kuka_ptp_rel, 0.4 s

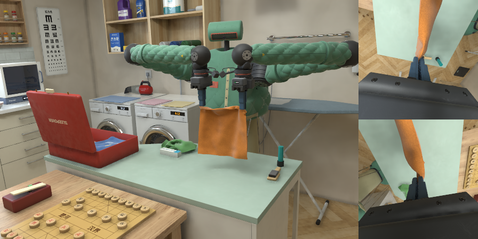R joints 107 9 -95 91 107 -87 -9, 707 206 1109, 0 0 -100, 100 0 0, 3. L joints 120 64 -110 110 104 -92 -46, 705 398 1109, 0 0 -100, -100 -1 0, 4. Torso joints 623. Base. Camera 1869 917 1375, -79 -57 -24, -58 82 -5

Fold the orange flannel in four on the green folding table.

R: PTP_REL {A1 -0.39, A2 0.49, A3 -0.18, A4 -0.05, A5 -0.38, A6 0.09, A7 -0.55}
R: GRIP(1.6)
L: PTP_REL {A1 -0.63, A2 -0.77, A3 0.04, A4 -0.74, A5 -0.16, A6 0.47, A7 -0.05}
L: GRIP(0.0)
